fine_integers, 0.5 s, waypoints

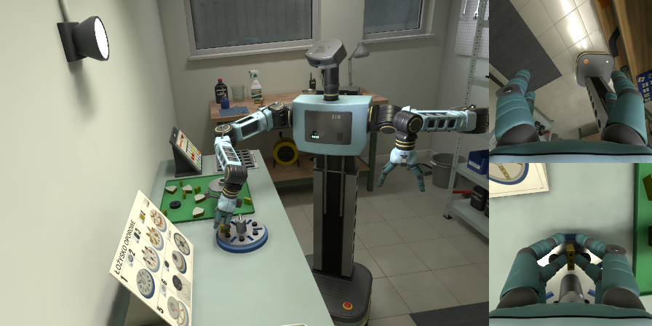R 563 -303 66, 11 -33 -94, -91 -42 4, 15, tips 19 -16 131, 19 15 131, -19 12 130, -19 -11 129. L 331 301 207, 0 0 -100, 0 -100 0, 112, tips 19 66 131, 19 -66 131, -19 -66 131, -19 66 131. Base. Camera 1500 288 783, -82 -41 -40, -41 91 -8
56282,-30280,6599,24451,-15446,4006,1453,1883,-1554,13142,1857,1519,13108,-1857,1184,12980,-1857,-1123,12857,33070,30071,20746,-31411,6,33,11170,1856,6609,13105,1857,-6608,13104,-1857,-6608,13104,-1857,6611,13103,0,0,0

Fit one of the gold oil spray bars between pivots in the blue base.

56526,-30758,5471,25217,-15882,2395,1478,1882,-1550,13144,1857,1510,13112,-1857,-154,12397,-1857,144,12304,33062,30077,20746,-31415,6,39,11170,1856,6610,13104,1857,-6608,13104,-1857,-6608,13104,-1857,6614,13101,5,2,0
